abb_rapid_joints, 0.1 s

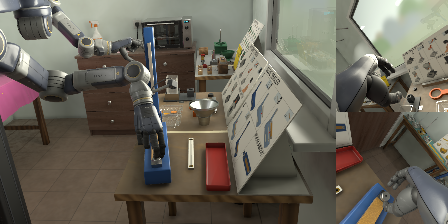R joints -63 53 78 84 -85 -79 65, 495 -189 106, 0 0 -100, 20 -98 0, 37, tips 15 21 124, 24 73 126, 6 73 125, -10 40 66, -21 39 60. L joints 93 99 -130 129 -37 -56 129, 452 379 273, 68 18 -71, -68 -18 -71, 48, tips 15 -15 124, 24 -78 125, 6 -79 125, -10 -40 66, -21 -39 59. Torso joints 635. Base. Camera 511 -1008 554, 3 93 -37, 100 -6 -7
T_ROB_R: MoveAbsJ [-62.7,52.9,77.8,83.7,-84.7,-79.1,65.3], vmax, fine, tool0;
T_ROB_R: g_MoveTo 37.2;
T_ROB_R: Set_thumb [14.8,21.1,124.5];
T_ROB_R: Set_index [23.6,73.1,125.6];
T_ROB_R: Set_middle [5.9,73.4,125.2];
T_ROB_R: Set_ring [-9.9,40.1,66.5];
T_ROB_R: Set_little [-21.5,39.3,60.0];
T_ROB_L: MoveAbsJ [93.2,98.5,-130.4,128.5,-37.3,-56.5,128.9], vmax, fine, tool0;
T_ROB_L: g_MoveTo 48.1;
T_ROB_L: Set_thumb [15.1,-15.2,124.1];
T_ROB_L: Set_index [23.6,-77.9,125.2];
T_ROB_L: Set_middle [5.8,-78.6,125.0];
T_ROB_L: Set_ring [-10.1,-40.4,65.9];
T_ROB_L: Set_little [-21.0,-39.2,59.1];
Set_torso [635.0];
Set_base [0.0,0.0,0.0];

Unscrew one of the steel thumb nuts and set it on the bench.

T_ROB_R: MoveAbsJ [-62.8,52.3,78.2,83.2,-84.3,-78.6,65.9], vmax, fine, tool0;
T_ROB_R: g_MoveTo 37.4;
T_ROB_R: Set_thumb [14.7,21.2,124.5];
T_ROB_R: Set_middle [5.9,73.3,125.3];
T_ROB_R: Set_ring [-9.9,40.1,66.6];
T_ROB_R: Set_little [-21.2,39.3,60.2];
T_ROB_L: Set_thumb [15.2,-15.0,124.2];
T_ROB_L: Set_index [23.6,-78.1,125.2];
T_ROB_L: Set_middle [5.8,-78.8,125.0];
T_ROB_L: Set_ring [-10.2,-40.7,66.1];
T_ROB_L: Set_little [-21.4,-39.1,59.0];
Set_base [-0.2,-0.1,0.0];
